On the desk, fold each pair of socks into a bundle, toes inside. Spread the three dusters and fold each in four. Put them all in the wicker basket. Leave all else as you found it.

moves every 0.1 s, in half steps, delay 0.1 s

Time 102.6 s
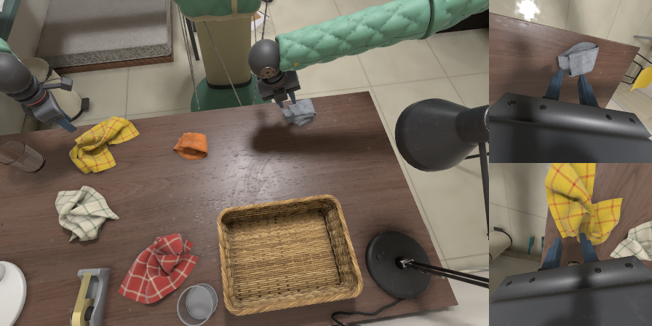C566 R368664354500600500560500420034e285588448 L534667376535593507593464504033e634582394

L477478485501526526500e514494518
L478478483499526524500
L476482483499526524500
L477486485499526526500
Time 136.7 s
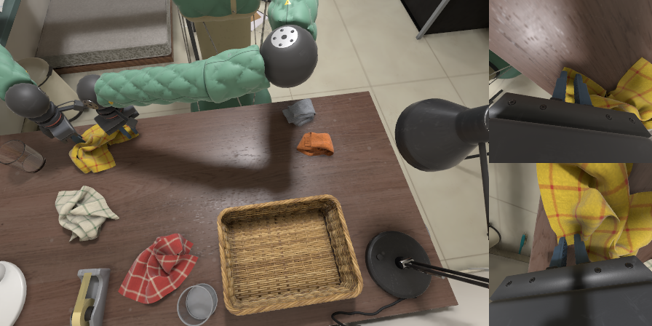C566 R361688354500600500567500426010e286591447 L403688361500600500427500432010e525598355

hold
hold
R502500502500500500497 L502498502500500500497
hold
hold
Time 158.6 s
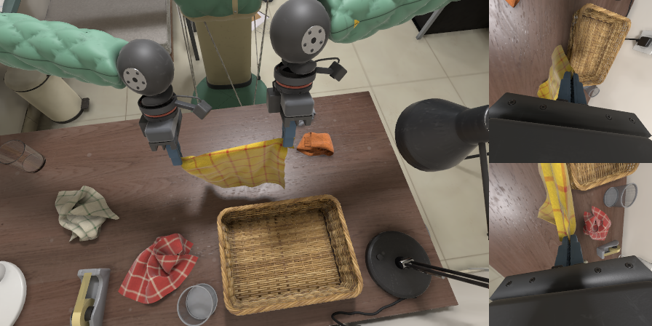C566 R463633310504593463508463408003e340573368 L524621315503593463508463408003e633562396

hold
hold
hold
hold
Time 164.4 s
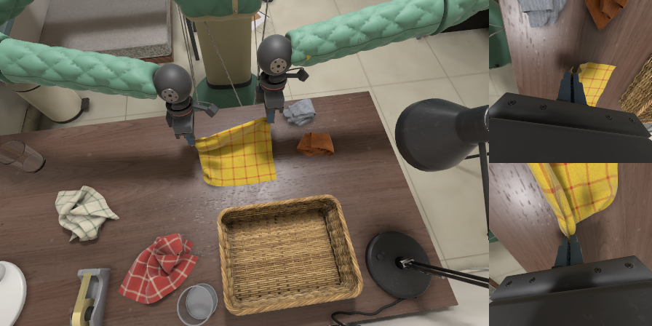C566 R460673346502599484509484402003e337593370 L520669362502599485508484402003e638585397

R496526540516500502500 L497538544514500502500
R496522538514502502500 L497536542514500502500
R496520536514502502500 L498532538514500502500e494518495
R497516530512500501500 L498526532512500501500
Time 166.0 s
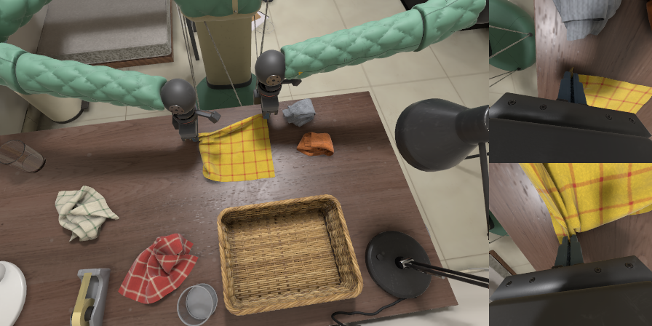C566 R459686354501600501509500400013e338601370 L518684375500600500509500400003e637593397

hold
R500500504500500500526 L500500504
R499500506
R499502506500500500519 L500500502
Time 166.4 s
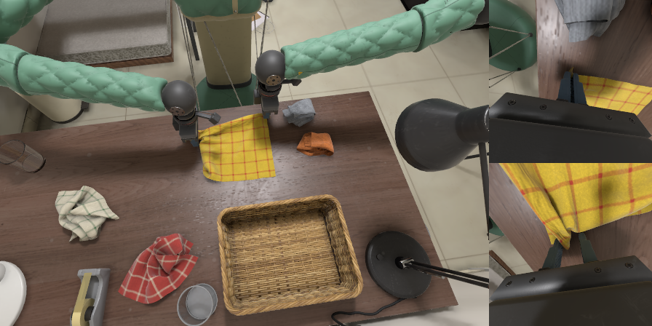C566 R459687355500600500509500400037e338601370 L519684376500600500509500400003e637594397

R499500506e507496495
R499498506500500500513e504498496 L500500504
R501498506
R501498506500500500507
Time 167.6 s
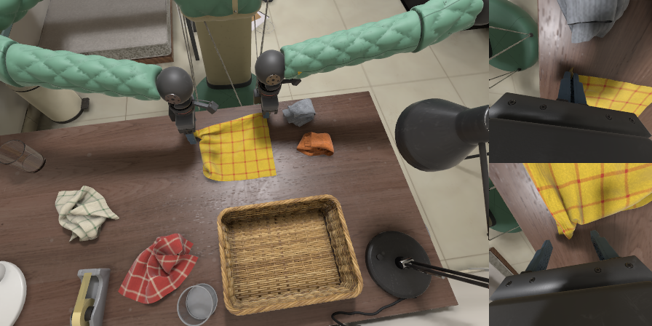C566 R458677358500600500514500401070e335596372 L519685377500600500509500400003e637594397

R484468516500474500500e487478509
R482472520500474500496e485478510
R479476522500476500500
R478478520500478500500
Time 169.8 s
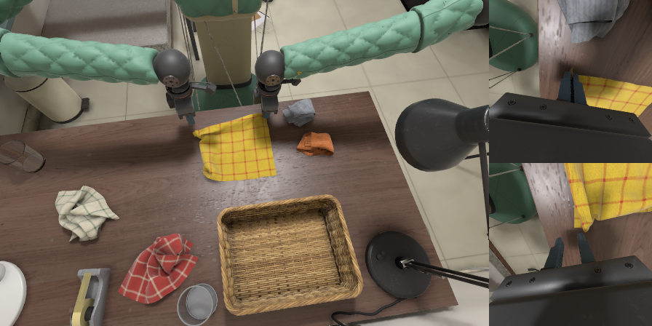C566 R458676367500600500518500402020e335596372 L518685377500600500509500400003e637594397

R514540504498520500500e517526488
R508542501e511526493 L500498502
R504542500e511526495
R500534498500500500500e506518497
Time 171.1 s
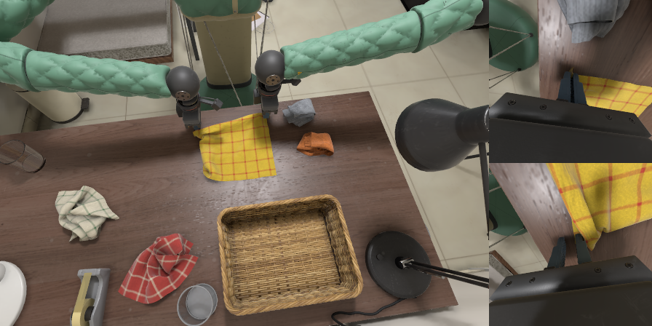C566 R460688368500600499509499400020e338602371 L519685377500600500509500400003e637594397

R493500525
R493500529
R493500529
R493500527
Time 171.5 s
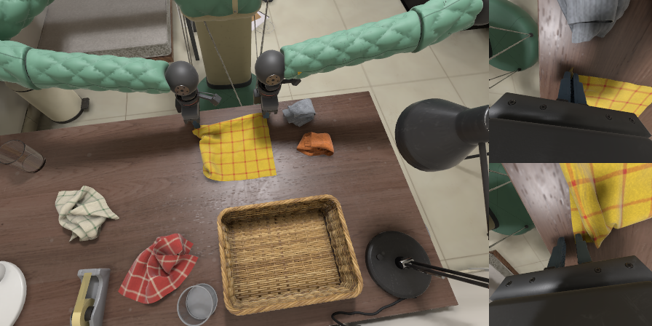C566 R458688373500600499509499400020e336603372 L518685377500600500509500400003e637594397

R493500527
R493500527
R494500521
R494500517
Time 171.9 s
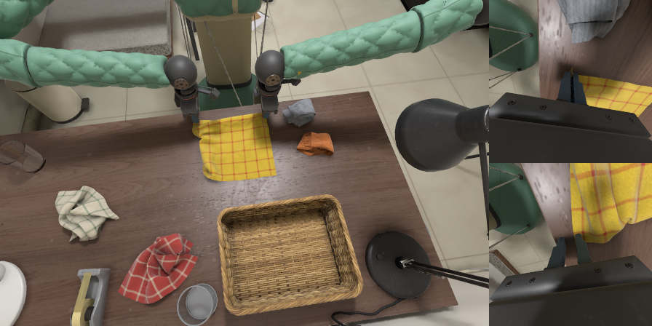C566 R457688378500600499509499400020e335604373 L518685377500600500509500400003e637594397

R497500512
hold
hold
hold
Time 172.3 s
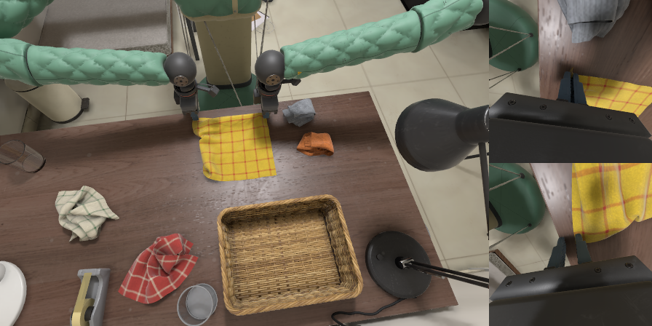C566 R457688379500600499509499400020e335604373 L518685377500600500509500400003e637594397

R498492502
R498482502502500500507e500488498
R498474498e500484498
R499472490500500500512e500482498
R500476478
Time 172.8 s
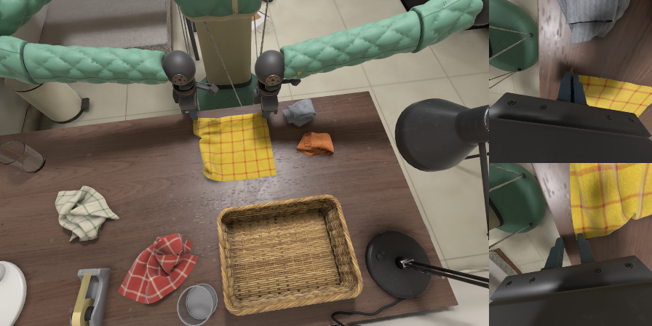C566 R456685378500600500509500400036e334601373 L518685377500600500509500400003e637594397

R500482468500500500510
R500494462
R500504464
R501514476
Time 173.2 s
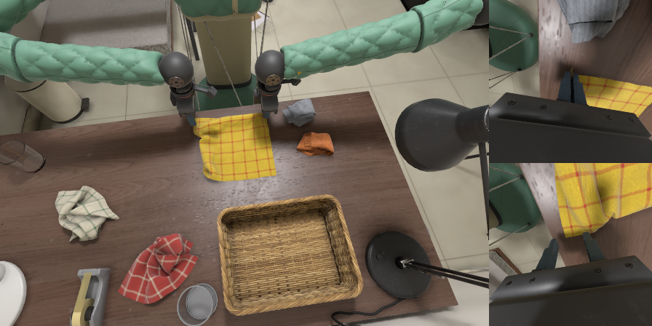C566 R457683371500600500509500400048e334600373 L518685377500600500509500400003e637594397

R499520494
R500524502
R500522502
R500512502
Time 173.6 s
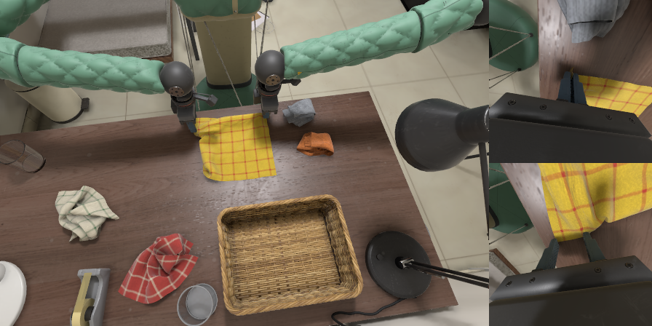C566 R456687369500600500509500400048e334603373 L518685377500600500509500400003e637594397

hold
hold
hold
R500500502500500500494
hold
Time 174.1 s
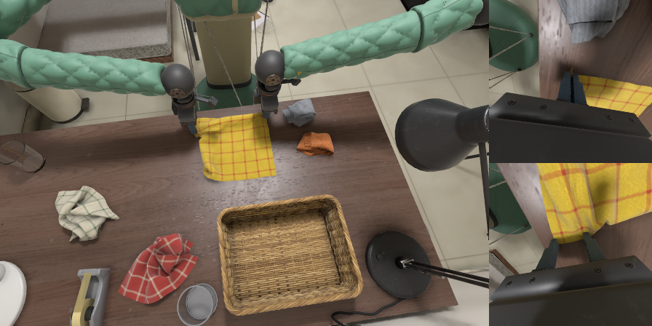C566 R456688369500600500509500400048e334603373 L518685377500600500509500400003e637594397

hold
hold
R500500502500500500493
hold
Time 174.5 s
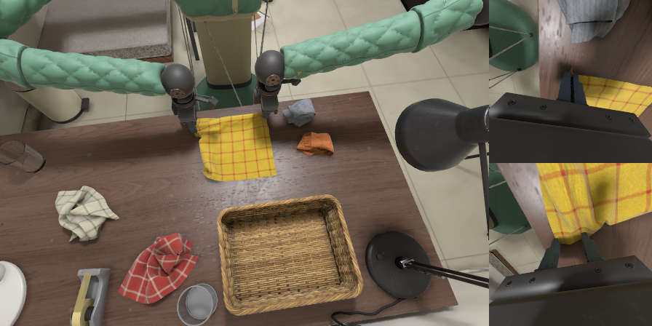C566 R456688369500600500509500400035e334603373 L518685377500600500509500400003e637594397

hold
hold
R500500502500500500495
hold
hold
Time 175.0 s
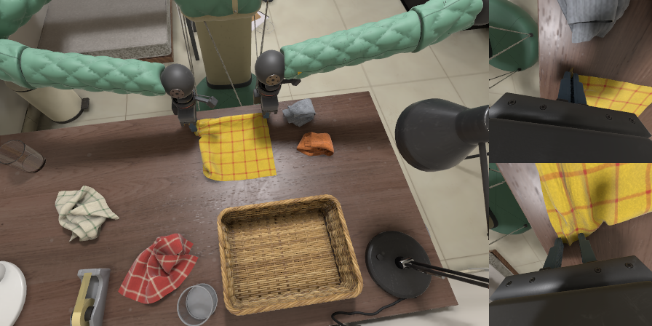C566 R456688369500600500509500400030e334603373 L518685377500600500509500400003e637594397

hold
R500500502500500500493
hold
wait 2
R500500502500500502494
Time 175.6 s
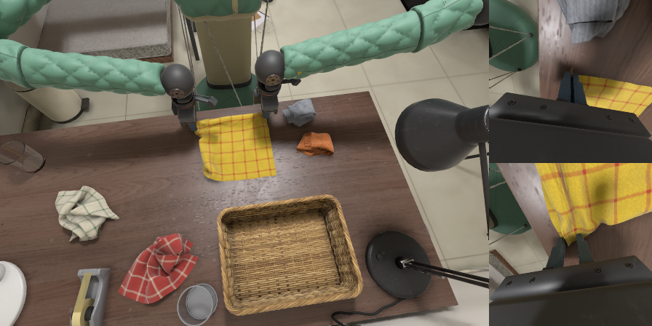C566 R456688369501600500509500400023e334603373 L518685377500600500509500400003e637594397

hold
R500500502500500500500
hold
R500500504500500500494
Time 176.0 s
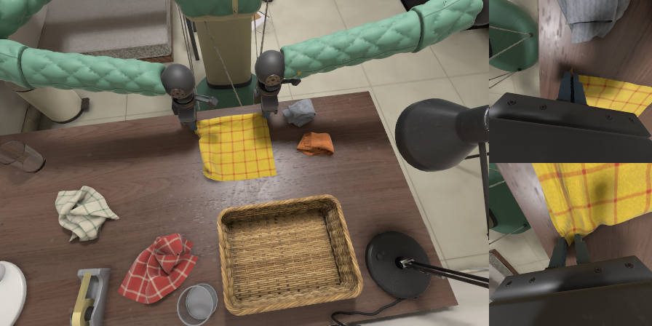C566 R456688369500600500509500400017e334603373 L518685377500600500509500400003e637594397

hold
hold
hold
R500500502500500500496
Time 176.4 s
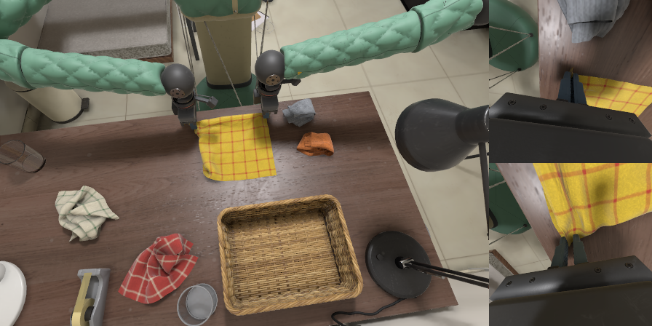C566 R456688369500600500509500400012e334603373 L518685377500600500509500400003e637594397

hold
hold
hold
R500500502500500500495
hold
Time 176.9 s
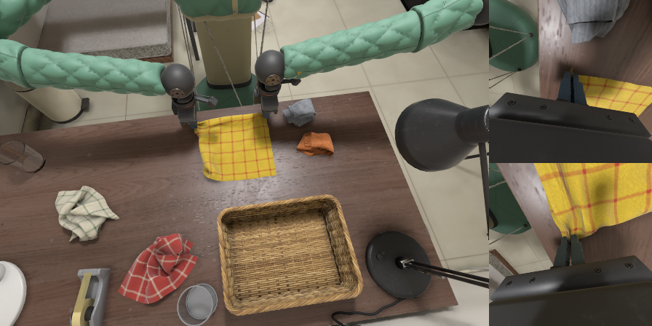C566 R456688369500600500509500400002e334603373 L518685377500600500509500400003e637594397

hold
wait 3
R500484502e507488495 L500488498
R500466500 L501476494
R498448496 L503462488
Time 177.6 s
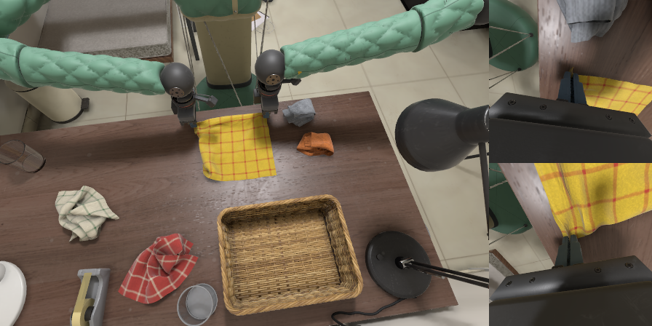C566 R456685369500600500509500400002e334600373 L519683376500600500509500400003e637593397

R499438492 L504454482
R500428484494500499500 L503444474494500499500
R499426476490500499500 L504436468490500499500
R502426466488500499500e498458498 L506430464488500499500e500458500
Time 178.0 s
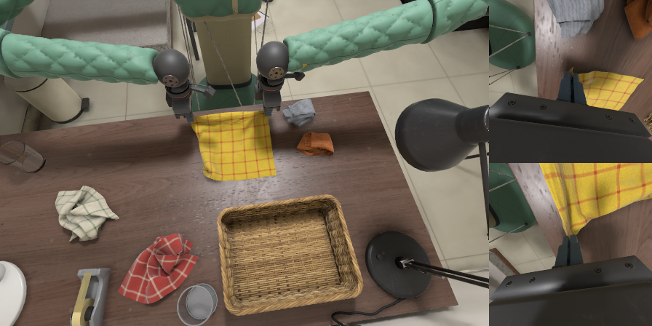C566 R456671365501600496509496400002e332593374 L519672370501600496509496400003e638587398

R503430458488500501500e502456496 L505428458486500498500e502458502
R503430452486500500500 L505428456486500498500e502460502
R504434450486500498500 L505432456488500499500e502466502
R504436450488500499500 L505432452488500499500e496468500
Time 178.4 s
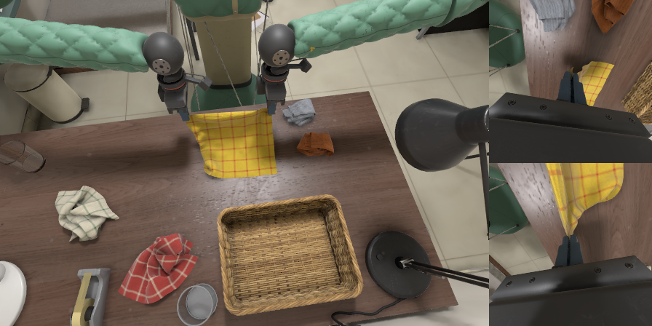C566 R457657355501599487509487401002e332584374 L521657361501599487508487401003e639578399

R504438450490500499500 L504436448488500499500e494472497
R504438446488500499500 L504440446490500499500e496472498
R504442444488500499500 L506442444490500499500
R505442440488502499500 L507442440488500499500
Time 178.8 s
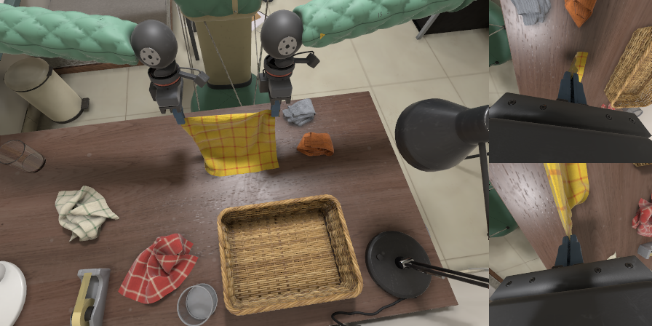C566 R458644344502598479509479403002e333578374 L522644349502598480508479402003e638571400

R505444440488500501500 L507444440488500499500
R505448440488500501500 L505448440490500499500
R507448438488500499500 L505448438488500501500
R507452436490500499500e515484490 L505452436488500501500e489482491
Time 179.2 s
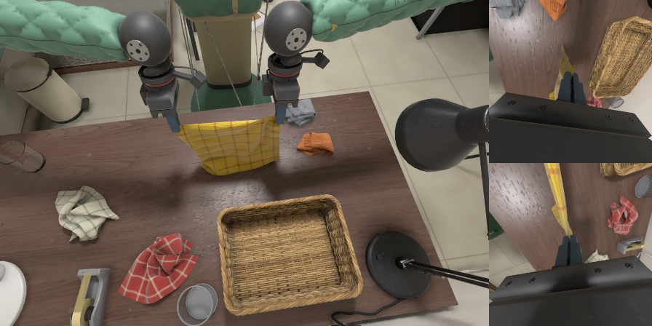C566 R459633330503596472508472405002e334574373 L523633336502596472508472404003e637567399

R505454434490500499500e519482488 L507454434488500499500
R505458438490500499500e519484488 L507458438490500499500
R505464442490500499500 L505464442492500499500
R503470452492500499500 L503470452492500499500
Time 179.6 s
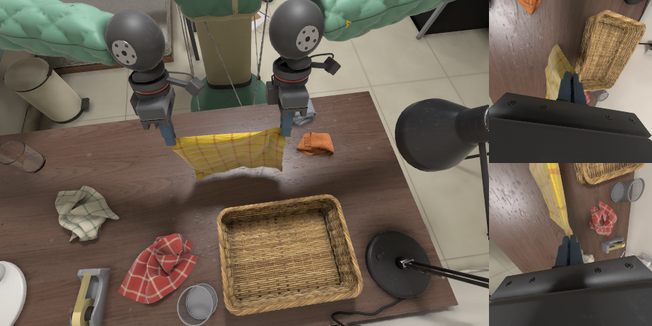C566 R460625317503594466508465407002e337569371 L524625322503594466508466406003e635563398

R502476462492500499500 L504476462492500499500
R502486480 L502486480
hold
hold
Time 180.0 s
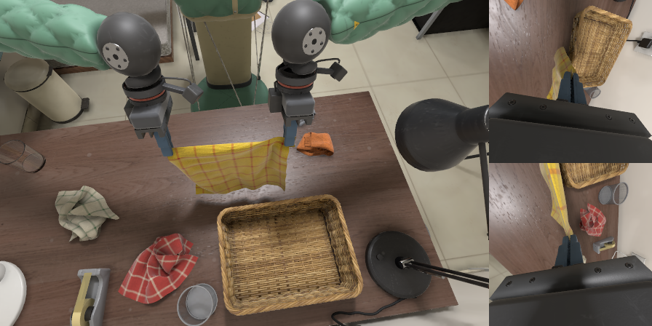C566 R461622311504593463508462408002e338569370 L524622316503593463508463408003e634562397

hold
hold
hold
hold
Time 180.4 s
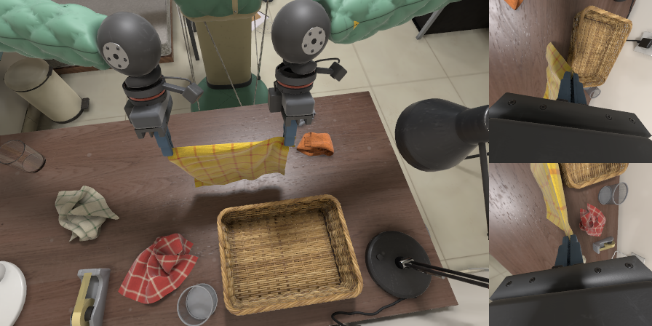C566 R461622311504593463508462408002e338569370 L524622317503593463508462408003e634562397

L500498504
hold
hold
hold
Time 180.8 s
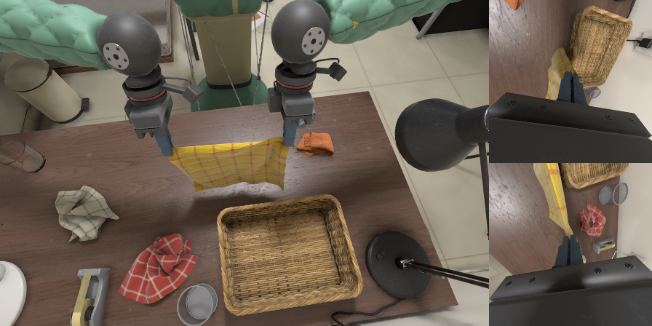C566 R461622311504593463508462408002e338569370 L524623317503593463508462408003e634562397

hold
hold
hold
hold
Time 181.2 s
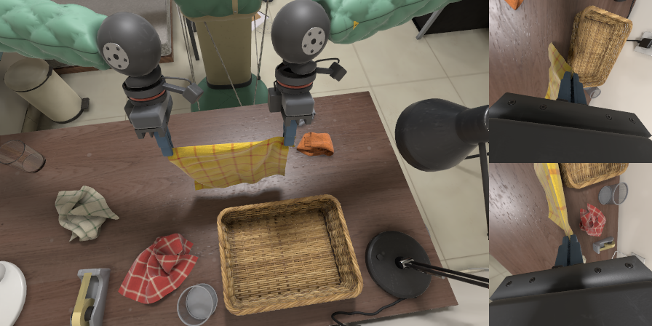C566 R461622311504593463508462408002e338569370 L524623317503593463508462408003e634562397

hold
hold
hold
hold
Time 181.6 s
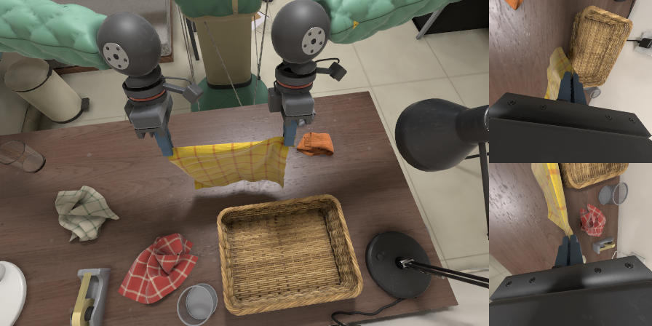C566 R461622311504593463508462408002e338569370 L524623317503593463508462408003e634562397

hold
hold
hold
hold
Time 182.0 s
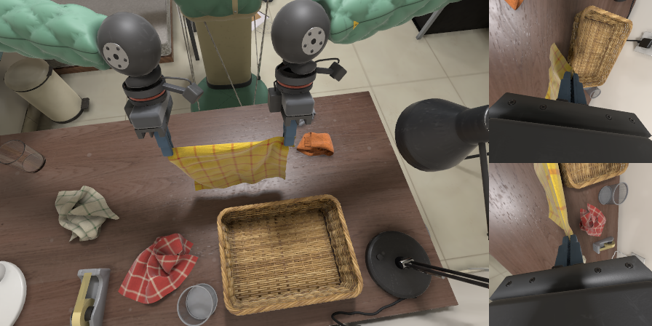C566 R461622311504593463508462408002e338569370 L524623317503593463508462408003e634562397

hold
hold
hold
hold
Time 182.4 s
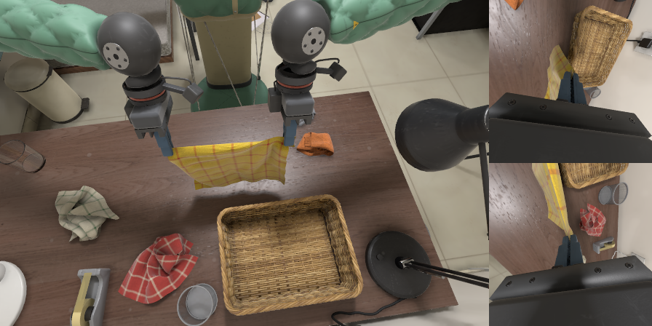C566 R461622311504593463508462408002e338569370 L524623317503593463508462408003e634562397

hold
hold
hold
hold
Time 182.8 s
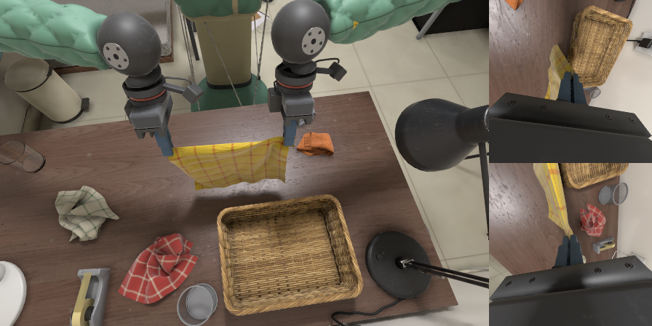C566 R461622311504593463508462408002e338569370 L524623317503593463508462408003e634562397

hold
hold
hold
hold
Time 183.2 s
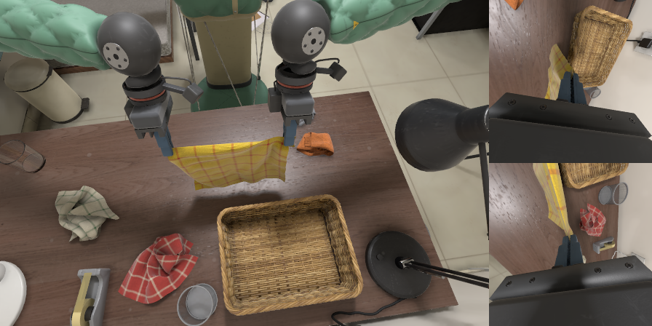C566 R461622311504593463508462408002e338569370 L524623317503593463508462408003e634562397

hold
hold
R501506490 L501506490
R502516478 L502516478
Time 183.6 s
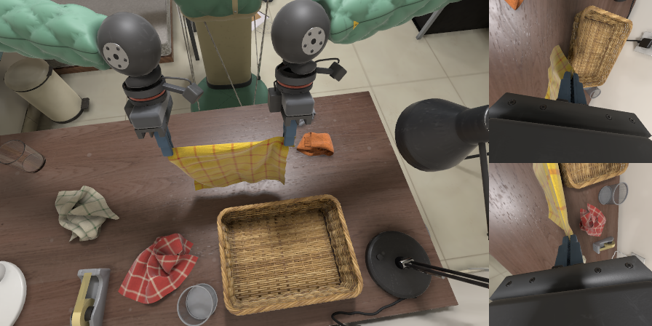C566 R461623310504593463508462408002e339569370 L524623316503593463508462408003e634563396

R502528478 L503528476
R502534486 L502534486
R499542510502500500500 L499542510502500500500e493520489
R497544530504500500500 L496544532504500500500
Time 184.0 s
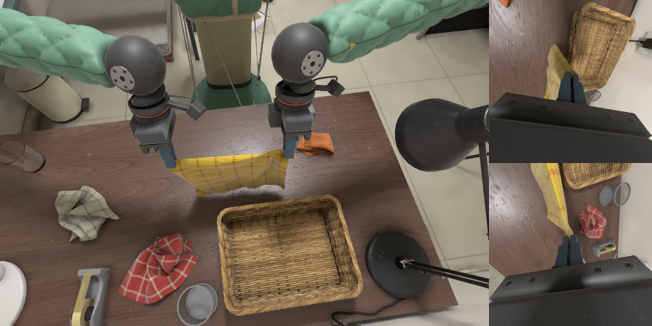C566 R461631307503593464508463407002e340573369 L525631313503593464508463407003e633566395

R495540546504500500500 L495540546504500500500
R494536550506500501500 L496536550506498501500
R496534554508500501500e496514502 L496534554508500501500
R496532554508500501500 L496532554508500501500
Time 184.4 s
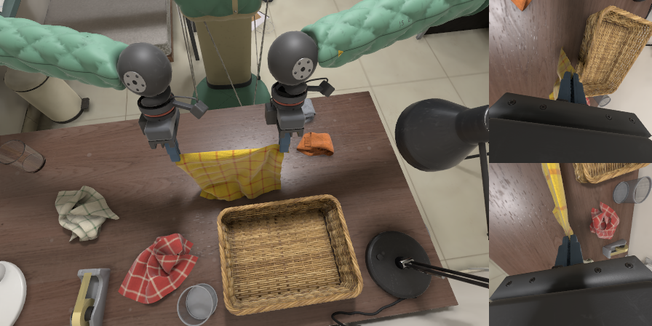C566 R460639317503594467508467406002e337576370 L524640323503595468508467406003e635570396

R496532554508500501500 L496532554508500501500e504518500
R496532554508500501500 L496532554508500501500e504512500
R494532552508500501500 L494532552508500501500
R494534556508500501500 L494534554508500501500
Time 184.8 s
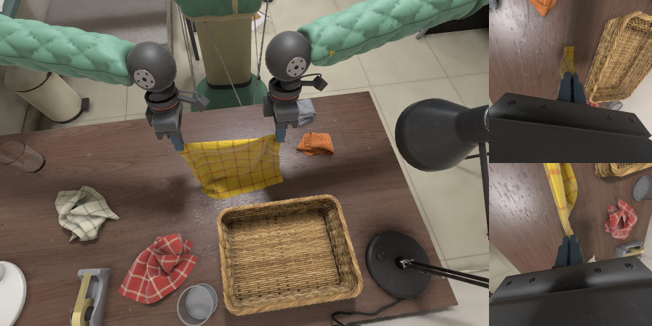C566 R459647328503596473509473404002e335579371 L523647334502596473508473404003e636573397

R496532552508500501500 L494532552508500501500
R496534554508500501500 L496532554508500499500
R496534552508500501500 L496532550508500499500
R496536552510500501500 L496536552508500501500
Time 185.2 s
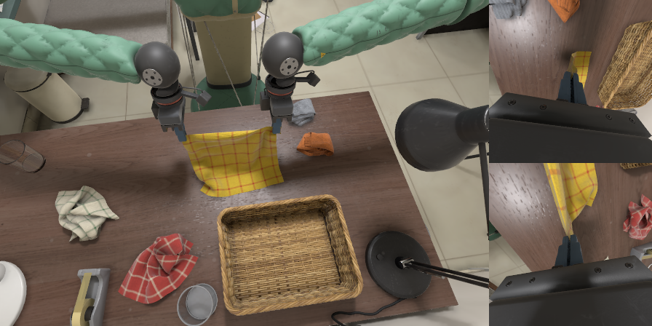C566 R458655339502598478509478403002e334583372 L522655345502598478508478403003e637577398

R496536550510500501500 L496536552510500501500e500518498
R496536552510500501500 L496536552510500501500
R494534550508500501500 L494534550508500501500
R494536552508500501500 L496536550508500501500
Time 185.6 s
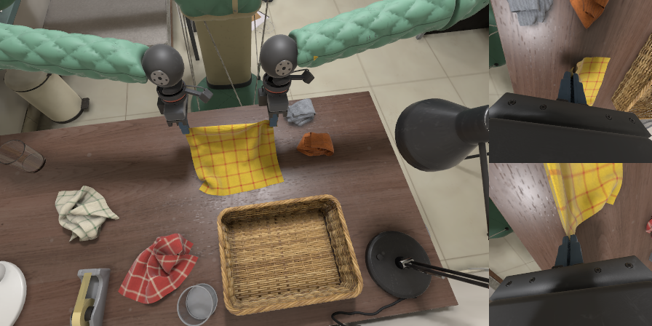C566 R457663350501599485509485402002e333588373 L521663356501599485509485402003e638581398

R496534552510500501500e498520500 L496534552510500501500
R496534556512500501500e502516498 L496536556512500501500
R496532556514500502500 L496534556514500502500
R496534556514500502500 L496534556514500502500e498522498
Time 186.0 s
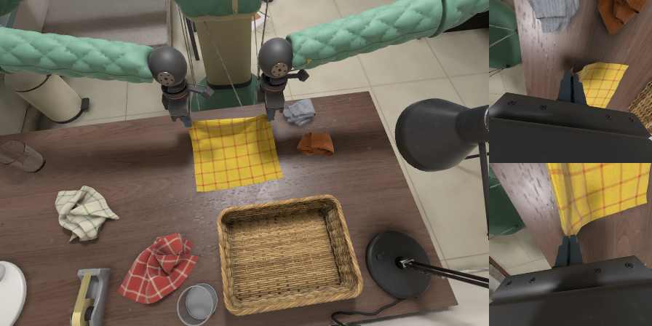C566 R456671361501600493509493401002e333592373 L520671367500600493509493401003e639586399

R495538546512500501500 L495538548512500501500
R496542536510500499500 L496540536510500501500
R498546520 L498546520
R499546506 L499546506
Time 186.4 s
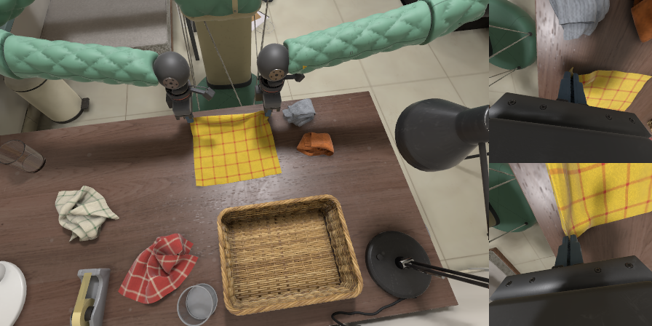C566 R456680368501600500509500400002e333598374 L519680374500600500509500400003e638591398

R500538496 L501538494
R501528490 L501528490
R501514492 L501514494
hold
